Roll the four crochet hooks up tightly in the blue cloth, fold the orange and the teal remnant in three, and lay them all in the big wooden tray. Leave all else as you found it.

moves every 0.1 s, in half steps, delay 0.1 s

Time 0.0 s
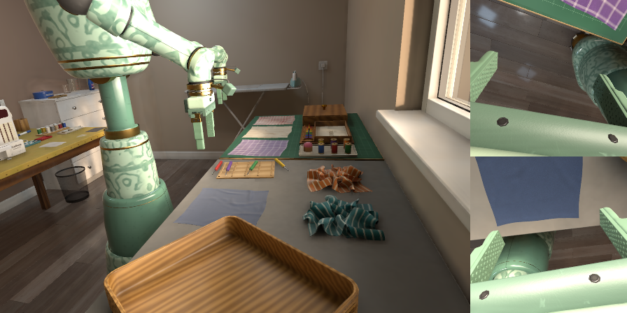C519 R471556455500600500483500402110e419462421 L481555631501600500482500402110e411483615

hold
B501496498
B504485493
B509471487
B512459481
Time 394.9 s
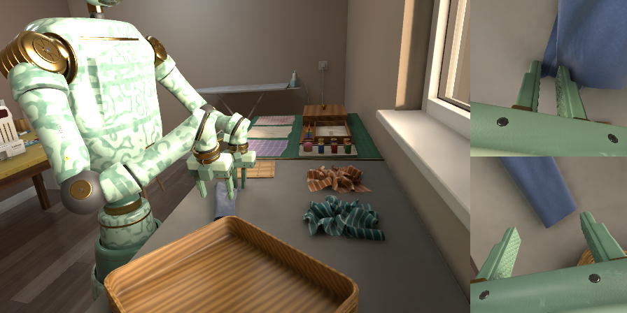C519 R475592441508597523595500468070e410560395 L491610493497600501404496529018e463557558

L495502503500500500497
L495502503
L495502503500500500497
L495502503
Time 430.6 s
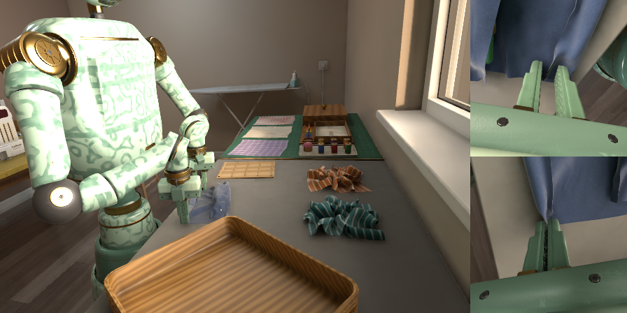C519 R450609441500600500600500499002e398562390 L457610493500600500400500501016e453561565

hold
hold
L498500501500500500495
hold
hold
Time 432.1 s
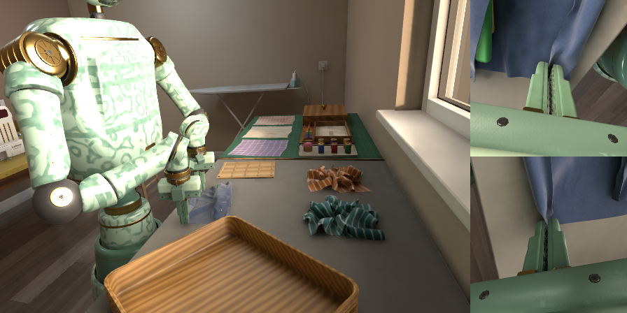C519 R450609441500600500600500499002e398562390 L458610493499600500400499501004e453561565

hold
hold
hold
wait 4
R501494502499502498500 L497490499
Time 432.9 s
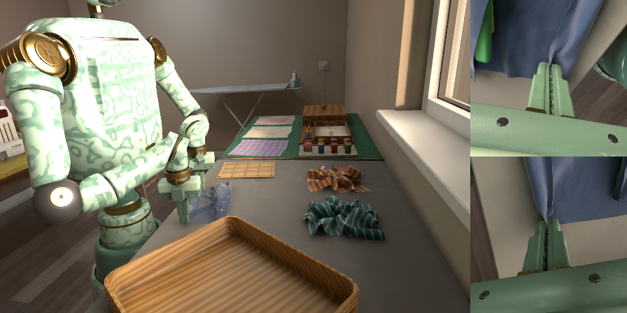C519 R450609441500600500600500499002e398562390 L458610493499600500400499501001e453561565

R504488502 L494480499
R507480503 L492468498499500498500e501500497
R508472502 L488462500e504500495
R510468501 L488458500e512496493
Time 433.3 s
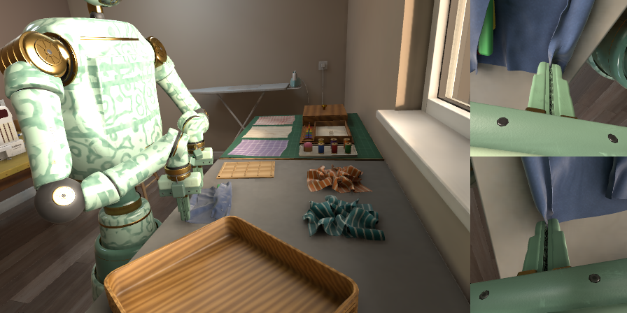C519 R451606441501600499600499499002e400561390 L456605493500600499400500501001e454561565

R513466501 L491456501e520492490
R515466502 L494454499
R519466500501502502500 L497456499
R523466499 L504456500e550472490
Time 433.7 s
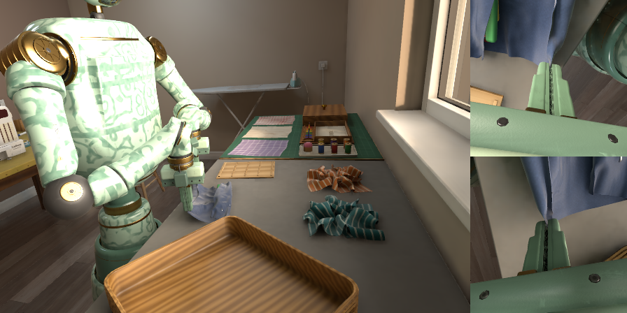C519 R454599441501600499600499499002e405560390 L454595493500600499400500501001e457559563

R526464500 L512456500e561460492
R532466501 L520460502
R533470500 L523464502
R533478500 L526470500
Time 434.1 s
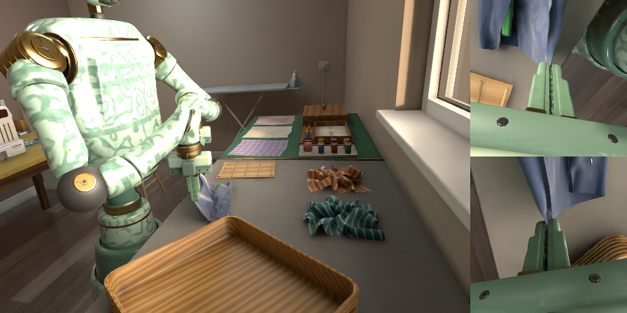C519 R460592441500600500600500498002e413556388 L458586493500600499400500501001e468552562

R532484501 L529476501
R532488501 L534482502
R533488500501500497500e529480498 L539484502
R532490501 L539488502
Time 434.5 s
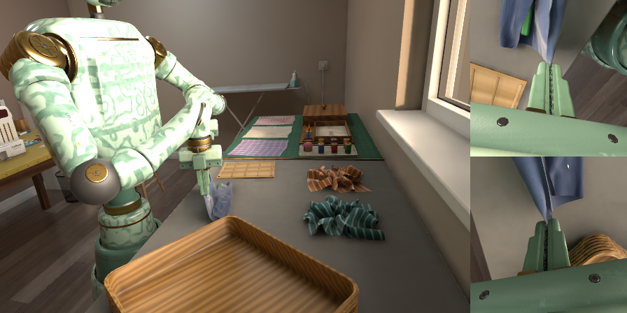C519 R467588441500600500600500498002e420553389 L464581493500600500400500501001e474547562

R526494500 L536492501
R517496501 L529496501e500498500
R513498501 L520498502e497502499
hold
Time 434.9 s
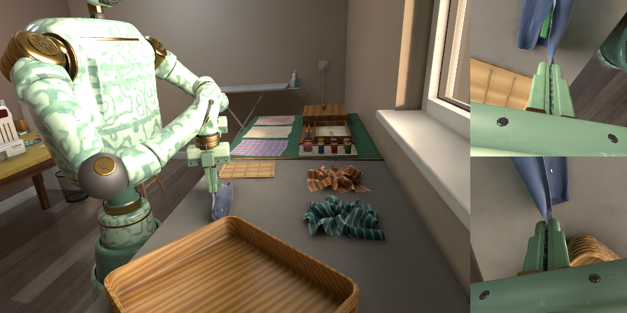C519 R473587441501600500600499498002e424550390 L472580493500600500400500501001e475545563

L503500501
R500498500
hold
L500498500
R507500500 L507500500
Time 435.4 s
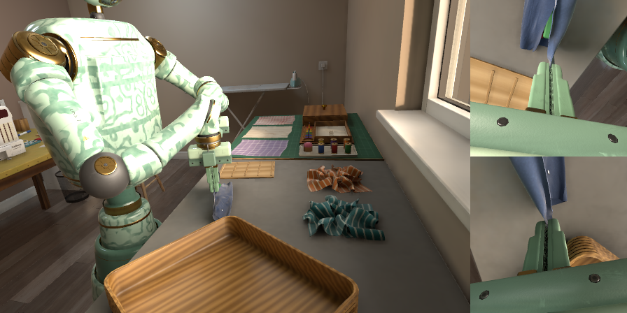C519 R473587441501600500600499498002e425550390 L472580494500600500400500501001e475545563

R514500500 L517502501
R522502501498498501500 L530504502
R527506502 L537506503502498499500
R530508502500498500500 L540510503
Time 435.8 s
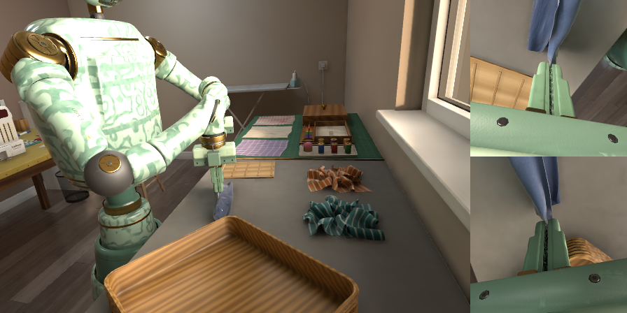C519 R477588442500600499600500499002e426550392 L477581494500600500400500501001e475545563

R527508502 L539512502e489512498
R524508501500498500500 L534516502
R524512501 L533518503500498500500
R524516501 L533522503
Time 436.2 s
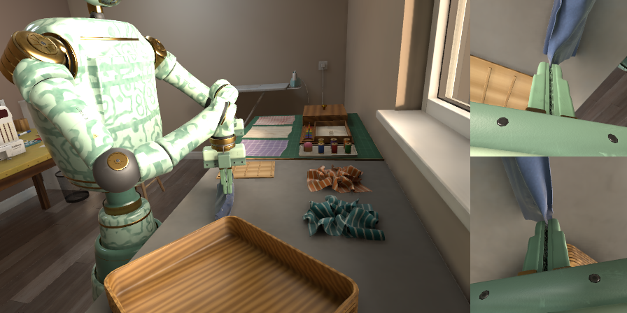C519 R483590442499600500600501501002e429550395 L485584494500600500400500500001e473547563

R523520502 L532528501
R519522500 L527530502
R517522501e499510522 L523532502
R515524502 L520534502
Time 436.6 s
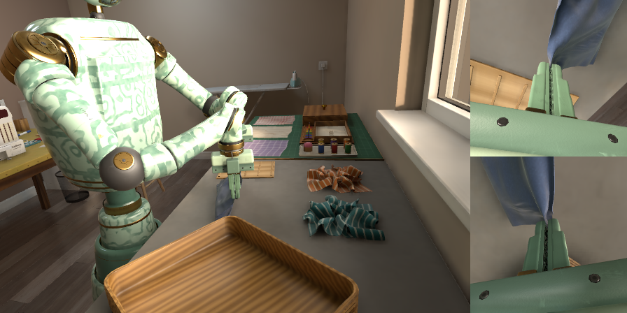C519 R488594442499600500600501501002e430551399 L492590494500600500400500499001e471550562

R514526503 L517536501
R512526500 L515536502e479520489
R510528501 L511538502
R506530501 L507538500
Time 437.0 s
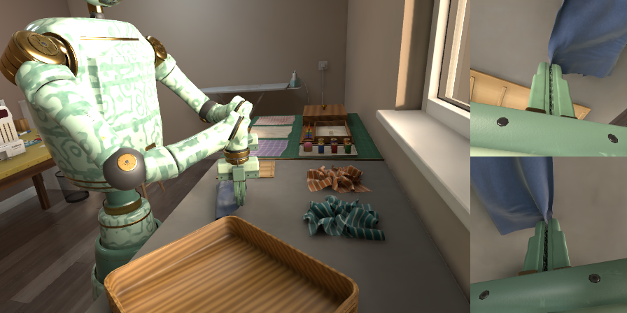C519 R491600442499600500600501501002e430552403 L496598495500600500400500499001e467554560

R503530501 L502538499
R500528500 L496534500
R497524499 L491528501
R496518500 L491520501
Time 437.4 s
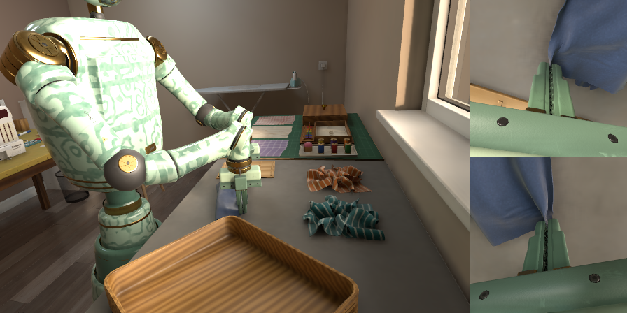C519 R492607443499600500600501501002e430553405 L496606495500600500400500499001e463557559

R497512499 L493514500
R497506499 L494508499
hold
hold
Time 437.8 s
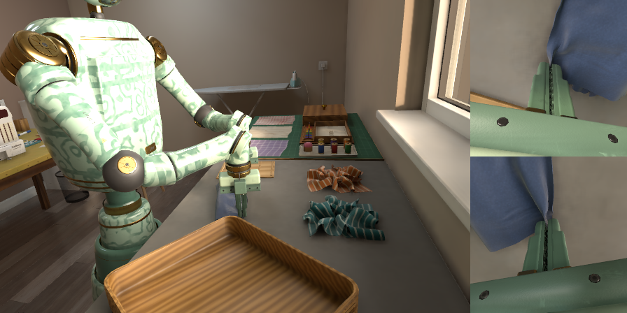C519 R491609443500600500600500501002e429554405 L495609495500600500400500499001e462558559

hold
R502500499 L503498501
R503500501 L506498501
R506498501 L506500501
R506498501 L507500500
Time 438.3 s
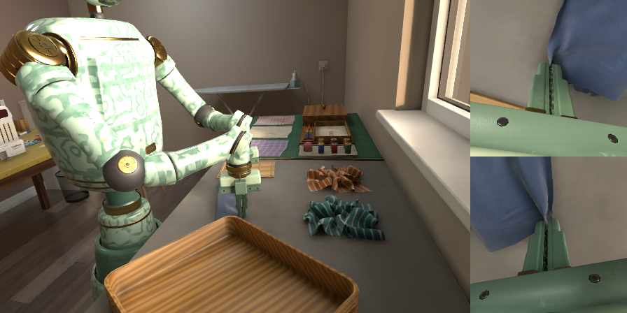C519 R491609443500600500600500501002e429554405 L496609495500600500400500499001e462558559

R506498501 L509498499
R504498500 L507498500
R506500498 L507500500
R504500500 L506500501
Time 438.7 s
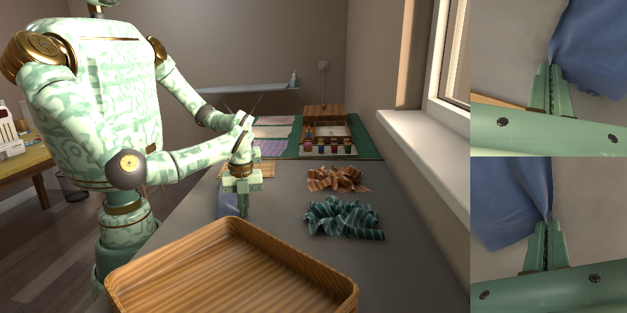C519 R493609443500600500600500501002e430554406 L497609495500600500400500499001e463557558

R503498501 L504498500
R503498501 L503498501
hold
L500500500
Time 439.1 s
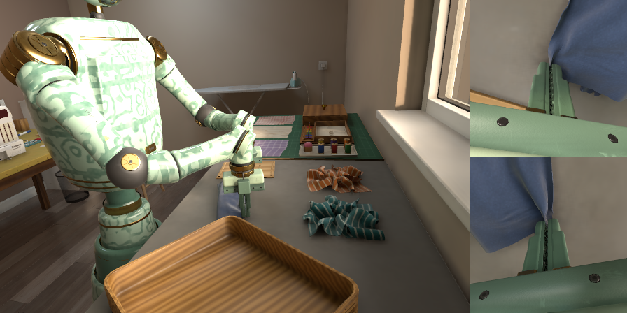C519 R494609443500600500600500501002e431553406 L498609495500600500400500499001e463557558

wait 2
R497500499500500500510 L500498500500500500510
R498500501500500500507 L500498500500500500508
R500498500
R500498500
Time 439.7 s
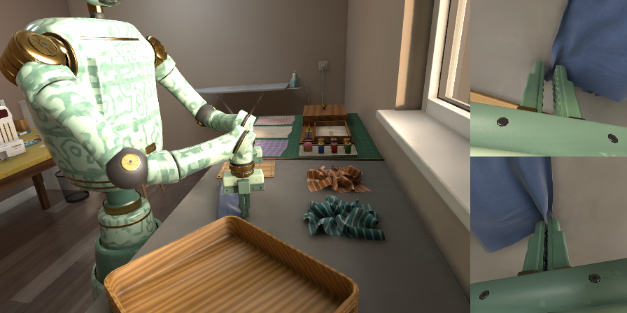C519 R493609443500600500600500501002e431553406 L499609495500600500400500499010e463557558

hold
hold
R500500500500500500507 L500498500500500500505
hold
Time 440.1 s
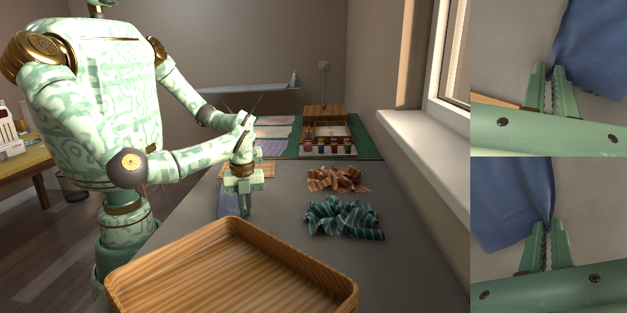C519 R494609443500600500600500501007e431553406 L499609495500600500400500499009e463557558

R500498500
hold
hold
R498498501 L497498499
R498496501500500500503 L498498501500500500503
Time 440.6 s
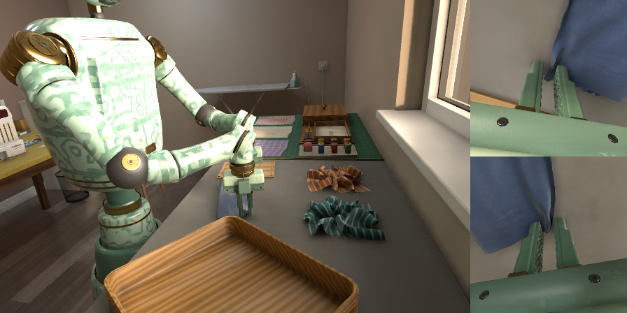C519 R494609443500600500600500501014e431553406 L499609495500600500400500499014e463557558

L498496501
R500494500 L500494500
R500490500 L500490500
R500486500 L500486500
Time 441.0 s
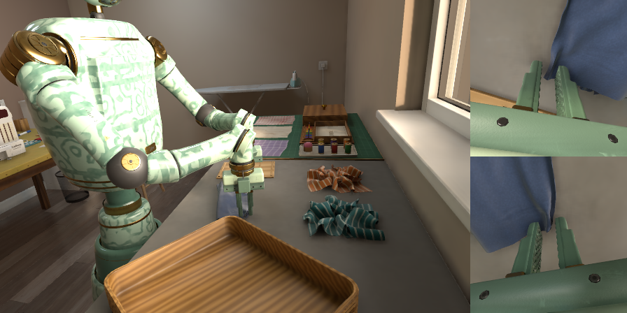C519 R494608443500600500600500501017e431553406 L498608495500600500400500499017e463557558

R500480500 L500480500
R499476498 L500476500
R499484498 L498484501
R498494501
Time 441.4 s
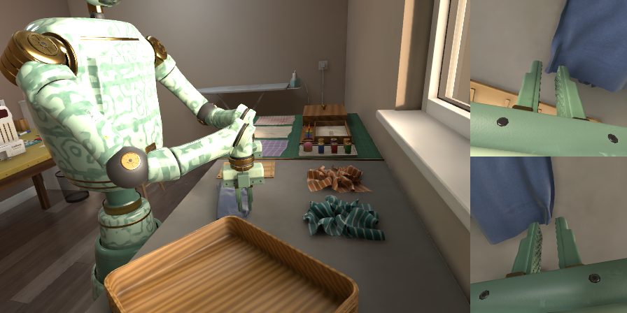C519 R494604442500600500600500501017e431552405 L499604495500600500400500499017e465556558

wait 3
R500498500 L500498500
hold
hold
R500498500
hold
hold
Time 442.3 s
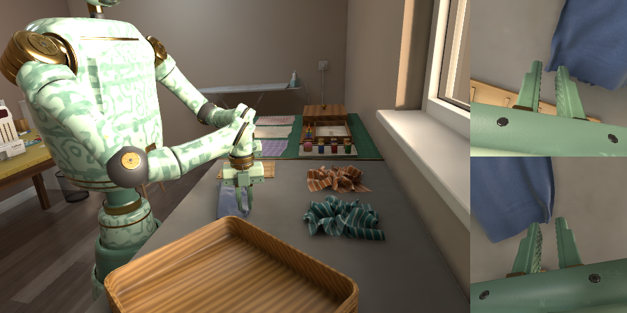C519 R494603442500600500600500501017e432552405 L498603495500600500400500499017e465555559

hold
R495490503502500499505 L492492495500500500505
R489482505504500500513 L486482490497500499513
R481480507506498501500 L479478482497498499500e497504495
R477480508506498501506 L473480479497496499506
